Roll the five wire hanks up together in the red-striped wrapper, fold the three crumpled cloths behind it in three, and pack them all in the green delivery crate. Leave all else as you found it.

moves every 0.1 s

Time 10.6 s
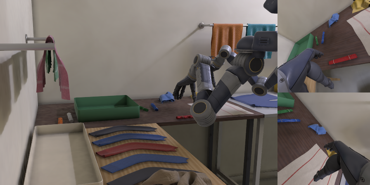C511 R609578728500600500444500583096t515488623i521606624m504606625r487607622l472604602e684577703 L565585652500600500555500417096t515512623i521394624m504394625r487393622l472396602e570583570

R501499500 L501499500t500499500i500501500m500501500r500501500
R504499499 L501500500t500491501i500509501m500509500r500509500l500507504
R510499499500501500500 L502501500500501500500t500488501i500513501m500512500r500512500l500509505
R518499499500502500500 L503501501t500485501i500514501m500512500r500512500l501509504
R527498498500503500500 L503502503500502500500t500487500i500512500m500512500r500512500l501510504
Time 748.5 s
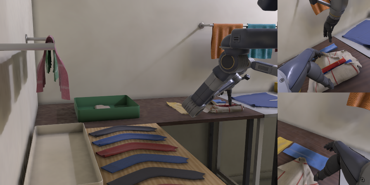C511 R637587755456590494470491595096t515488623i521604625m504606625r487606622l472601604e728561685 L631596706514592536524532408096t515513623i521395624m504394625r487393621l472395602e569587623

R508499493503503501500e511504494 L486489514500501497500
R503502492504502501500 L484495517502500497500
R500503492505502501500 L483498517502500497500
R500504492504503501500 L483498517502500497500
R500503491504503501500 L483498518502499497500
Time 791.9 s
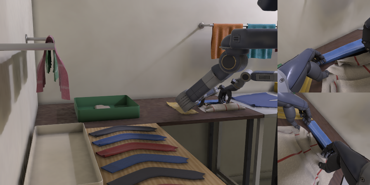C511 R640611742489599504433490573024t515528625i521566626m504566625r488566622l473569610e733561683 L596610734499588548540544420030t515475624i521431625m504431625r487430622l473428609e560581624

L499499502
hold
hold
R499500500t500505500i500495500m500496500r500496500l500495500 L502500499501500499500t500497500i500503500m500503500r500503500l500503500
R498500501t500506500i500494500m500495500r500495500 L504500500502500499500t500496500i500502500m500501500r500506500l500506500
R498500501i500494500m500495500r500495500l500495500 L504500500502501499500t500498500i500502500m500502500r500502500l500502500
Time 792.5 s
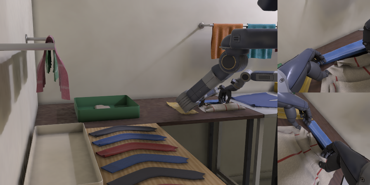C511 R640612742489599504433490573017t515531625i521563626m504563625r488563622l473565610e732561683 L596610735500587550541546421026t515473624i521433625m504432625r487433622l473431610e561582624

R498500502t500505500i500494500m500495500r500495500l500494500 L504499500502501499500t500496499i500502499m500502499r500505500l500504500e500499501
R498500502t499505500i500494500m500495500r500495500l500494500 L504499500502500498500t500501500i500499500m500501500r500499500l500499500
R498500502t499506500i500494500m500495500r500495500l500494500 L504500500t500495499i500502500m500501500r500503500l500503500
Rt499506500i500493500m500495500r500495500l500494500 L504500499501500499500t501490498i500505499m500502499
Rt500507499i500493499m500495500r500495500l500494500 L504499499502500499500t501486496i500508498m500504499l500503500
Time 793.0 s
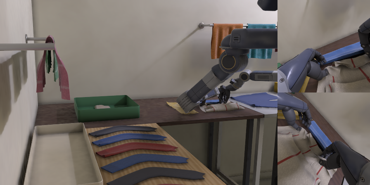C511 R639612744489599504433490573003t515537625i521554626m504555625r488556622l473556610e731561684 L598610735502585552542547422017t515467623i521436625m504434625r487437622l473435610e562582623

Rt500508499i500493498m500494500r500495500l500494499 L504499499t500506502i500498501m500499501r500496500l500496500
Rt500508499m500494500r500494500l500495499 L504499500501500499500m500498501
R499500500t500504499i499497499m500499500r500494500 L503499500501500499500
Rt501511496i499493497m501498498l500498500 L503500500501499499500
Rt501518493i498489496m501496497 L503499500502499499500t500501500
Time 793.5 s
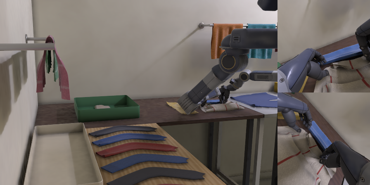C511 R639612744489599504433490573000t515539626i522551626m504550625r488547622l473549609e730561684 L600610735503584554543548423024t515473625i521434626m504434625r487433622l473431610e564584623

Rt502522491i498488495m501495497 L503499499502500499500
L502499499501500499500
Ri499488495
Rt503521492m500495498
hold
R500500499
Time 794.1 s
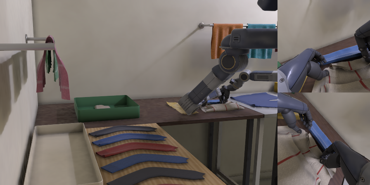C511 R639612744489599504433490573000t514540625i521551626m504550625r488547622l473549609e730561684 L601610736504583555544548424024t515473625i521434626m504434625r487433622l473431610e564584623

L502500499500501499500
L503499498499502499500
L504499498499502498500
L505499498499503498500
L505499498499503498500
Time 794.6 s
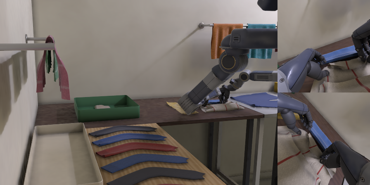C511 R638612744489599504433490573000t514540625i521551626m504550625r488547622l473549609e730561684 L603610735509584554542546422024t515473625i521434626m504434625r487433622l473431610e564584623

L504498498500502498500
hold
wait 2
L501500499t500494500i500506500m500505500r500506500l500505500
L501501498
L501501497t500494500i500507500m500505500r500506500l500506500
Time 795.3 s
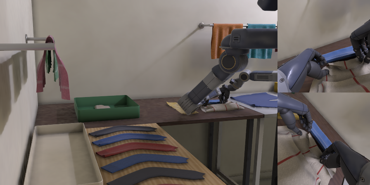C511 R638612744489599504433490573000t514540625i521551626m504550625r488547622l473549609e730561684 L604610735511584554542545421018t515470625i521437626m504436625r487436622l473434610e563584622

L501501497t500495500i500507500m500505500r500506499l500506500
L501501497t500495500i500507500m500505500r500506500l500506500
L501501497t500495500i500507500m500505500r500506500l500506500
L501501497t500495500i500507499m500505500r500505500l500506500
L502501497t500494500i500508498m500505500r500506500l500506500
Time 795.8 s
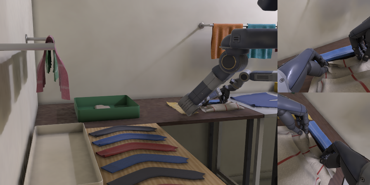C511 R638612744489599504433490573000t514540625i521551626m504550625r488547622l473549609e730561684 L605611733511584554542545421000t515462625i521448626m504445626r487446622l473444610e564585621

Lt499493499i500506498m500506499r500506500l500506500
Lt500492499m500506500r500505500l500505499
L500499499t501496499i500503499m500505500
Lt502489497i499505498m500501499
Lt503482494i499509496m501503497
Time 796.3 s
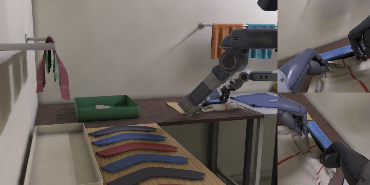C511 R638612744489599504433490573000t514540625i521551626m504550625r488547622l473549609e730561684 L605611733511584554542545421000t513461626i521451625m504450626r487453622l473451609e564585621

Lt503476492i498512495m501505497
hold
Lm500505498
hold
R500499499 L500499499
R501495500500502501500 L498496499499501498500e494494502
R501491500500504501500 L497492499498503497500
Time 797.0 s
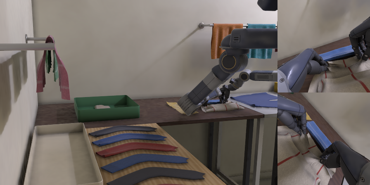C511 R639611744488599504434489575000t514540625i521551626m504549625r488547622l473549609e731561684 L605610733513584553542544420000t512460626i520450625m503450625r487453622l473451609e563585621

R501489500499504501500e501494502 L497490498499503496500
R500488500499504501500e500494503 L497491498499503496500
R501489500499505501500e500496502 L497491498498503496500
R500489499499505502500e500497501 L497491499498503496500
R501488499500505502500 L495491499498504495500
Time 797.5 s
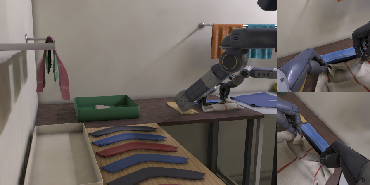C511 R639605744486599503441489580000t514540625i521551626m504549625r488547622l473549609e731559685 L603605732522584549540538417000t512460626i520450625m503450626r487453622l473451609e558580621

R502488499500505501500 L495492497498505494500
R502488499499506501500 L494491497498505494500
R501488498499506501500 L494491497498505494500
R501489498500506501500 L495492497498505494500
R502489499500506501500 L495492497498505494500
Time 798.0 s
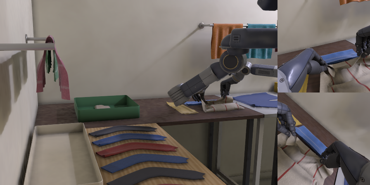C511 R639599744485599504451489586000t514540625i521551626m504549625r488547622l473549609e732557685 L601601731536582543536530412000t512460626i520450625m503450626r487453622l473451609e550573619

R502488499499506501500 L494492497498504494500
R502488498499506500500 L494492497498504494500
R501489498500506500500 L495492497498505493500
R501488499500506501500 L495492497498505493500
R502488499499506501500e499494503 L495492497498505494500
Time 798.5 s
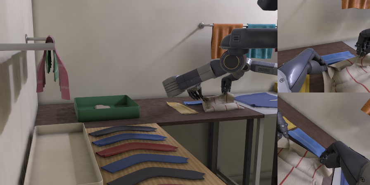C511 R640593744484599505461489592000t514540625i521551626m504549625r488547622l473549609e731556686 L598597730550579537532523408000t512460626i520450625m503450626r487453622l473451609e543562618

R502490498499505501500e499494503 L495492497498505495500
R501494498500503501500 L496494498499502497500
hold
hold
hold
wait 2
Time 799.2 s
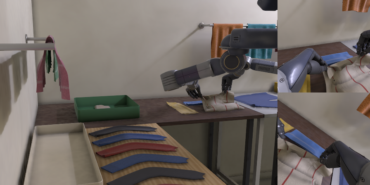C511 R641591744483598505465489593000t514541625i521551626m504549625r488547622l473549609e731554687 L597595729553577535530521407000t512460626i520450625m503450626r487453622l473451609e540555618

R501496496499501500500 L501497496499501498500
R502492493498502501500 L501494493499502497500e494484500
R503489492498503501500 L500492492499501497500e494483499
R503490493498503501500 L501492492498501496500e495485499
R503490493498503501500 L501493492498502496500e496485500
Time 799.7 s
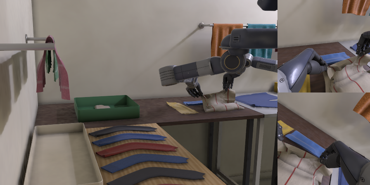C511 R641587741482598503469492595000t514541625i521551626m504549625r488547622l473549609e732553687 L597592726558575532530517406000t512460626i520450625m503450626r487453622l473451609e538549617

R503491492498503501500 L500493493499502497500e496486499
R504492490498502500500 L501494491499501497500e496486498
R504493488497502500500 L503496489497501497500e496486498
R504493488497502501500 L503495489497502498500
R504493488497501501500 L503495489497502498500
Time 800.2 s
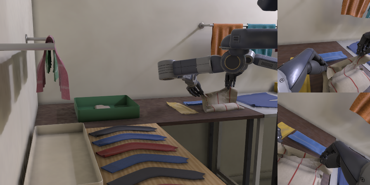C511 R643583736481598499473496596000t514541625i521551626m504549625r488547622l473549609e734552686 L598589722563573527528512405000t512460626i520450625m503450626r487453622l473451609e535542615

R503494488496501501500 L503495489498502498500
R503494488496501500500 L503496489498502498500
R503496492498501500500 L502497493e499494499
Le500495502
hold
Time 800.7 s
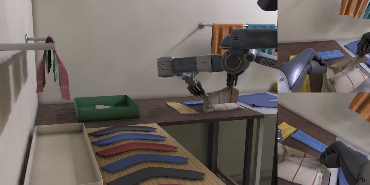C511 R644581731480598495475500597000t514541625i521551626m504549625r488547622l473549609e735552686 L599588718566572524526509404000t512460626i520450625m503450626r487453622l473451609e534538613

hold
hold
hold
R502500491502500501500 L502500494
R504502484503500501500e508503495 L503501488501500500500
R505502481504500501500 L504502485502500500500
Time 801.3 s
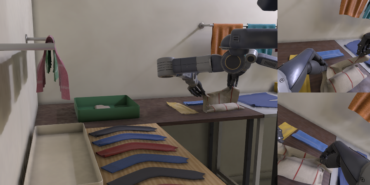C511 R645582728479598497475498597000t514541625i521551626m504549625r488547622l473549609e737553685 L599588716565572524526509404000t512460626i520450625m503450626r487453622l473451609e534539612

R505502481504500501500 L504501486e499506491
R505503481503500501500 L504502487501500501500e499507491
R505503482503500501500 L504502487502500501500
R505505483504500501500 L505503487502500501500
R505508483504500501500 L504504487502500502500
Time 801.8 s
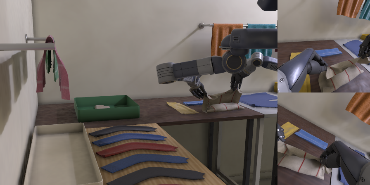C511 R647583720477597503475491596000t514541625i521551626m504549625r488547622l473549609e742557681 L601590709565571526526512404000t512460626i520450625m503450626r487453622l473451609e533546604

R504509484504499502500 L504506487502500502500
R504509484504499502500 L504507487502500502500
R505509484504500502500e509510488 L503507487502500502500
R504509484504500502500 L503506488502500502500
R503510487504500502500 L504506490502500502500
